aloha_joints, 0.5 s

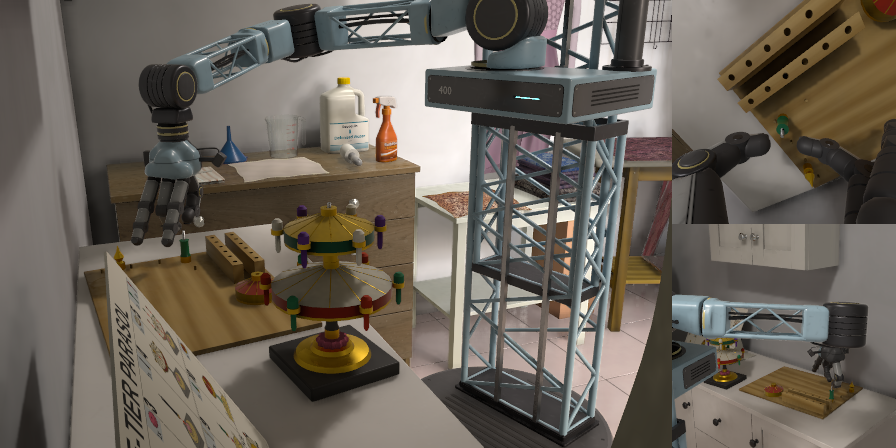R joints 72 92 79 98 -93 79 -13, 677 -295 888, 0 0 -100, 77 64 0, 31, tips 0 -28 158, 30 125 157, 0 26 160, -30 124 157. Torso joints 640. Base. Camera 1204 899 1283, -58 -76 -30, -79 61 -2
[1.254, 1.607, 1.376, 1.711, -1.631, 1.386, -0.227, 0.20, 0.000, -0.028, 0.158, 0.030, 0.125, 0.157, 0.000, 0.026, 0.160, -0.030, 0.124, 0.157, 0.640, 0.000, 0.000, 0.000]

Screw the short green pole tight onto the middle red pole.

[1.249, 1.643, 1.341, 1.695, -1.669, 1.356, -0.227, 0.20, 0.000, -0.028, 0.158, 0.030, 0.125, 0.156, 0.000, 0.026, 0.160, -0.030, 0.125, 0.158, 0.640, 0.000, 0.000, 0.000]
